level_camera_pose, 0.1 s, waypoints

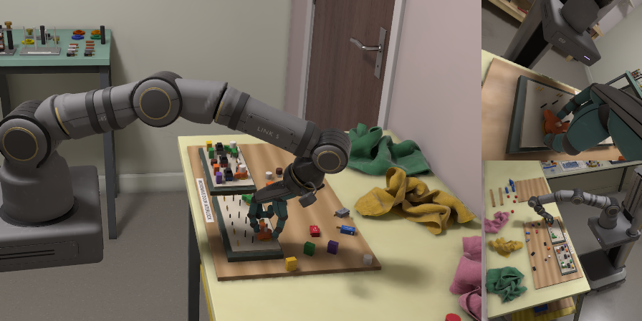R 75 630 1031, 0 100 0, -90 0 44, 15, tips 12 21 104, 12 60 105, 5 37 53. Base. Camera 676, 2 43 90, 100 -4 0
R519658508500600500410500544015t500500500i500500500m500500500 B500500500

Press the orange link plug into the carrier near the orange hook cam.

R519657508500600500410500544016t500498500m500499509
